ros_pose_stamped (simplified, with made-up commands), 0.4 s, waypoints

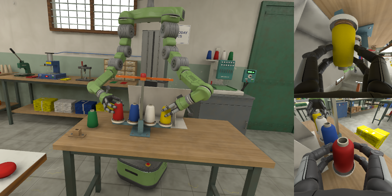R 526 69 135, 9 92 -37, 99 -11 -1, 44, tips 19 -29 146, 18 30 146, -18 35 146, -18 -33 146. L 402 350 138, -1 -79 -61, 100 -2 0, 48, tips 19 33 146, 18 -31 146, -18 -28 146, -18 29 146. Base. Camera 1274 648 452, -86 -44 -25, -46 88 6
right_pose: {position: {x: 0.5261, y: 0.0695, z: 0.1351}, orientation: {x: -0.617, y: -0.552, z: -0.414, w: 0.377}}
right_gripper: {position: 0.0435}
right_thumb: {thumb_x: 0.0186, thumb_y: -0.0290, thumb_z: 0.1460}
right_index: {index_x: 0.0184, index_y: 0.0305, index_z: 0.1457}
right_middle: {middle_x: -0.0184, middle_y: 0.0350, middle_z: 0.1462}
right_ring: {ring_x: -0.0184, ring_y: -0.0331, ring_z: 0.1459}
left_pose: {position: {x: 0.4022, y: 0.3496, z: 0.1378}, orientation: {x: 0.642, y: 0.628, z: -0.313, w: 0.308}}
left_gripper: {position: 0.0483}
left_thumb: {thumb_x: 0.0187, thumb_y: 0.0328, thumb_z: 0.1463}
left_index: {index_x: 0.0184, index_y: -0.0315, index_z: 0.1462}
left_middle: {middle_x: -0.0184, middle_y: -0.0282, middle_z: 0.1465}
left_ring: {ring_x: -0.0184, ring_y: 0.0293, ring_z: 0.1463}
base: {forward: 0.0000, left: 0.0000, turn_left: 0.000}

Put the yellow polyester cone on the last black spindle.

right_pose: {position: {x: 0.5256, y: 0.0695, z: 0.1337}, orientation: {x: -0.618, y: -0.552, z: -0.413, w: 0.378}}
right_gripper: {position: 0.0489}
right_thumb: {thumb_x: 0.0186, thumb_y: -0.0322, thumb_z: 0.1462}
right_index: {index_x: 0.0184, index_y: 0.0338, index_z: 0.1460}
right_middle: {middle_x: -0.0184, middle_y: 0.0383, middle_z: 0.1462}
right_ring: {ring_x: -0.0184, ring_y: -0.0363, ring_z: 0.1462}
left_pose: {position: {x: 0.4025, y: 0.3499, z: 0.1378}, orientation: {x: 0.643, y: 0.628, z: -0.312, w: 0.309}}
left_gripper: {position: 0.0545}
left_thumb: {thumb_x: 0.0188, thumb_y: 0.0363, thumb_z: 0.1463}
left_index: {index_x: 0.0184, index_y: -0.0350, index_z: 0.1464}
left_middle: {middle_x: -0.0184, middle_y: -0.0313, middle_z: 0.1468}
left_ring: {ring_x: -0.0184, ring_y: 0.0325, ring_z: 0.1467}
base: {forward: -0.0001, left: 0.0002, turn_left: 0.000}
